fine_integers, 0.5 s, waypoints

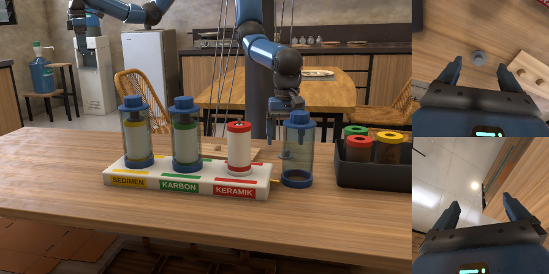R 620 -150 294, 0 0 -100, 0 100 0, 94. L 150 589 57, 0 0 -100, 89 -46 0, 78. Base. Camera 732 1419 409, -35 -88 -32, -92 39 -4
61997,-14996,29396,-1,-31414,-5,9400,14990,58905,5668,26794,16338,36,7797,0,0,0

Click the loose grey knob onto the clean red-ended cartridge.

62047,-14952,29367,0,-31412,0,9400,14478,58665,4744,26784,16501,-17,4997,7,11,2
